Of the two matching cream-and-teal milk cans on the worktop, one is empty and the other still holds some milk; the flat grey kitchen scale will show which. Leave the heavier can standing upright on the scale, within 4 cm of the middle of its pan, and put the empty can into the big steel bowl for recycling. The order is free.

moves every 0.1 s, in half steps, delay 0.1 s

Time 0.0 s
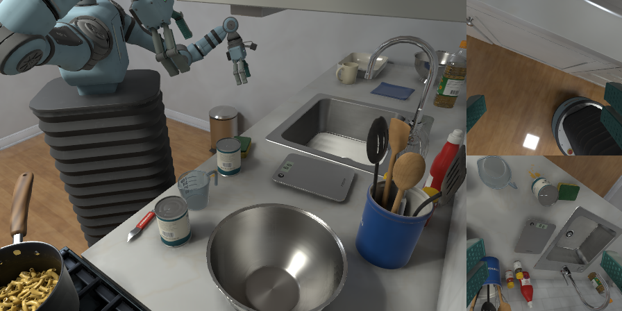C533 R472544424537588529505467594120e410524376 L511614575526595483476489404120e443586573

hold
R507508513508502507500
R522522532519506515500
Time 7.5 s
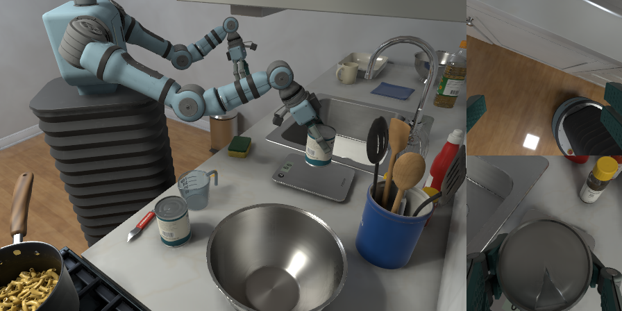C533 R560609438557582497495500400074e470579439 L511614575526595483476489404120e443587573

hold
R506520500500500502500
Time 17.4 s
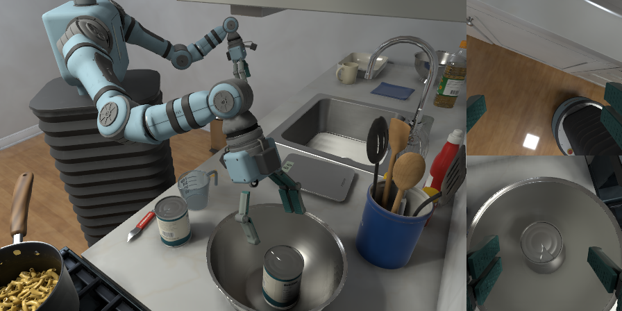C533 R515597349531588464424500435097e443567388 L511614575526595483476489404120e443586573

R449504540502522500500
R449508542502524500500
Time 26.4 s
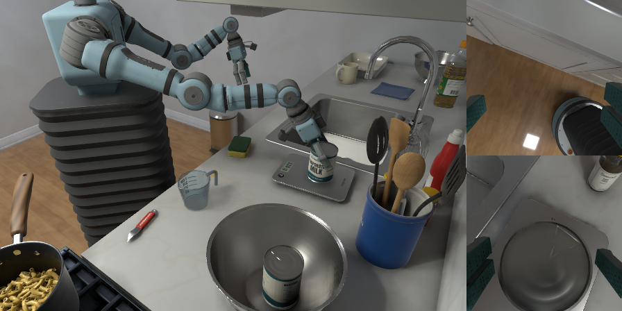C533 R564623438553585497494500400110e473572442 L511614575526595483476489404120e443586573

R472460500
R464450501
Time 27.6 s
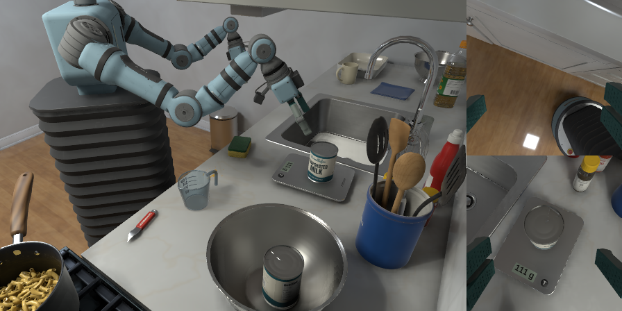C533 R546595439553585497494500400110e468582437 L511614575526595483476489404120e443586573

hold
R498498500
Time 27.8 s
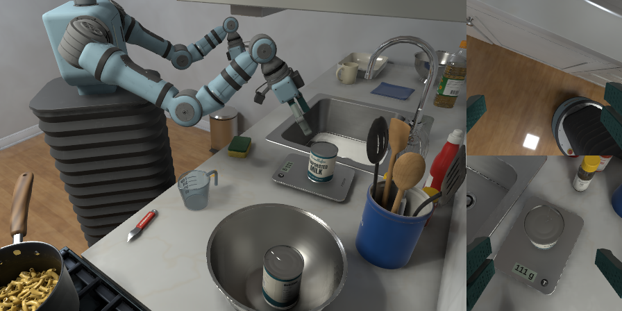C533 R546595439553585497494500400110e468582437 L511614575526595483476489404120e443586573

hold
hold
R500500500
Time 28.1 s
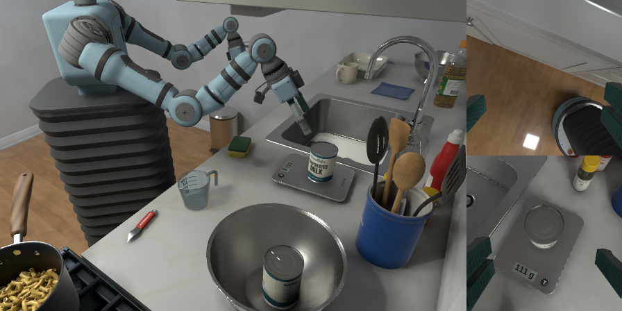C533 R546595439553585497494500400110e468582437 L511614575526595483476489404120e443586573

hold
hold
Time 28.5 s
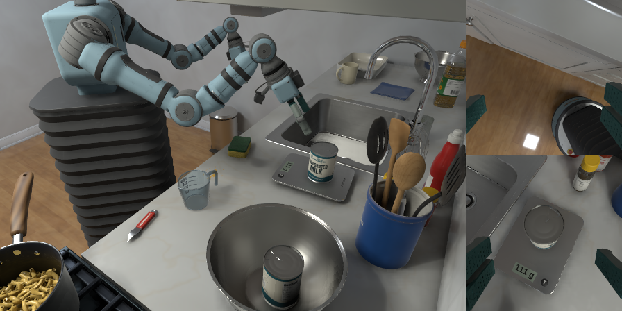C533 R546595439553585497494500400110e468582437 L511614575526595483476489404120e443586573

hold
hold
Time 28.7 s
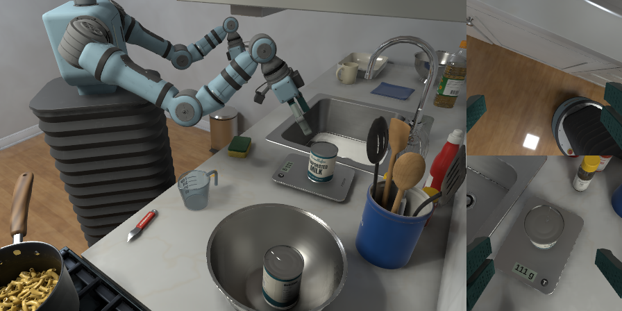C533 R546595439553585497494500400110e468582437 L511614575526595483476489404120e443586573

done
